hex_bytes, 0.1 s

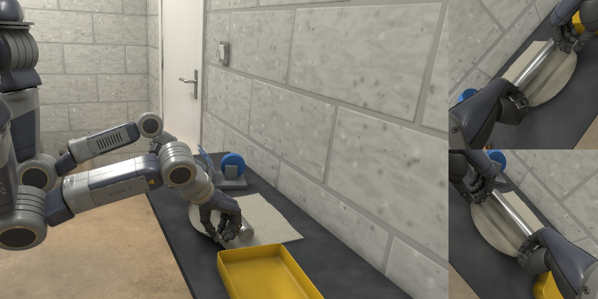R 1 450 716, 0 100 3, 77 -2 63, 2, tips 17 43 121, 20 61 125, 4 61 125, -12 56 122, -27 58 109. L -66 452 895, 2 100 -2, -100 2 -4, 0, tips 17 -42 122, 20 -58 125, 4 -57 125, -12 -54 122, -27 -55 109. Base. Camera 483, 1 32 95, 100 -5 0

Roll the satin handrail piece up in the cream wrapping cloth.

7E980E7D181B80A816FFF8008008008008008008008008008008008008008008007EC7F17D17F38107E7FFF800800800800800800800800800800800800800800800800800800
